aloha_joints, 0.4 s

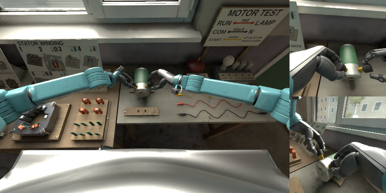R joints 57 41 -88 95 24 -9 76, 481 -36 911, -1 64 -77, 89 35 28, 31, tips 14 24 124, 24 70 126, 6 70 125. L joints 54 40 -78 107 30 -54 113, 480 71 912, 1 -65 -76, -90 -34 28, 31, tips 15 -24 124, 24 -69 125, 6 -70 125. Torso joints 378. Base. Head 0 60. Camera 112 0 1417, 50 0 -87, 0 -100 0
[0.947, 0.702, -1.362, 1.868, 0.531, -0.940, 1.978, 0.32, 0.015, -0.024, 0.124, 0.024, -0.069, 0.125, 0.006, -0.070, 0.125, 0.988, 0.716, -1.532, 1.666, 0.422, -0.158, 1.329, 0.32, 0.014, 0.024, 0.124, 0.024, 0.070, 0.126, 0.006, 0.070, 0.125, 0.378, 0.000, 0.000, 0.000, -0.002, 1.048]

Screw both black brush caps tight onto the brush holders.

[1.003, 0.459, -1.192, 1.637, 0.910, -1.521, 2.427, 0.32, 0.015, -0.024, 0.124, 0.024, -0.069, 0.125, 0.006, -0.069, 0.125, 1.178, 0.557, -1.791, 1.177, 0.090, 0.716, 1.126, 0.32, 0.014, 0.024, 0.124, 0.024, 0.070, 0.125, 0.006, 0.070, 0.125, 0.377, 0.000, 0.000, 0.000, 0.001, 1.046]
